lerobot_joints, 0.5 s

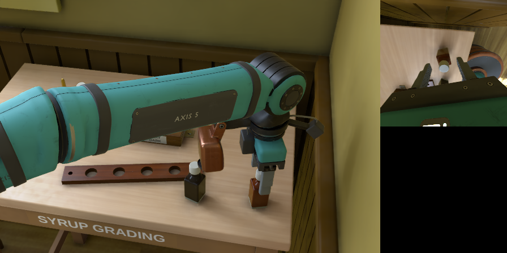R joints 46 -3 106 0 76 -153, 455 -400 87, 0 0 -100, -96 -29 0, 63. Camera -159 -390 761, 72 15 -67, 19 -98 -1
{"j1.pos": 45.5, "j2.pos": -2.8, "j3.pos": 106.3, "j4.pos": 0.2, "j5.pos": 76.4, "j6.pos": -152.6, "grip.pos": 57}

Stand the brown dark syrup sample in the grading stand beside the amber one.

{"j1.pos": 45.5, "j2.pos": -2.3, "j3.pos": 109.2, "j4.pos": 0.2, "j5.pos": 73.0, "j6.pos": -152.6, "grip.pos": 57}
